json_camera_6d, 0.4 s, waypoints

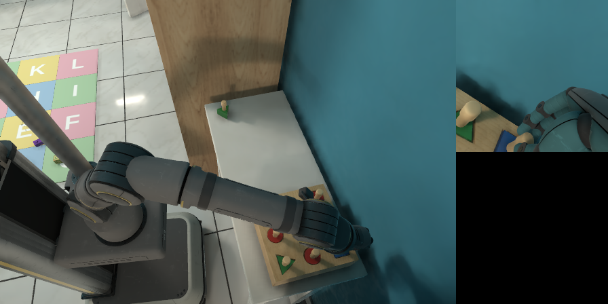R 246 196 613, 3 52 86, 100 -2 -2, 8, tips 12 29 104, 20 49 105, 5 51 105. Base. Camera 725, -3 -55 -84
{"arm": {"position": [0.246, 0.196, 0.613], "rotation": [-0.004, -0.857, 0.516, 1.000, -0.016, -0.020], "gripper": 0.008, "thumb": [0.012, 0.029, 0.104], "index": [0.020, 0.049, 0.105], "middle": [0.005, 0.051, 0.105]}, "base": [0.000, 0.000, 0.000]}

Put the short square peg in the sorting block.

{"arm": {"position": [0.247, 0.197, 0.614], "rotation": [-0.004, -0.857, 0.516, 1.000, -0.016, -0.020], "gripper": 0.008, "thumb": [0.013, 0.028, 0.104], "index": [0.020, 0.049, 0.105], "middle": [0.005, 0.052, 0.105]}, "base": [0.000, 0.000, 0.000]}
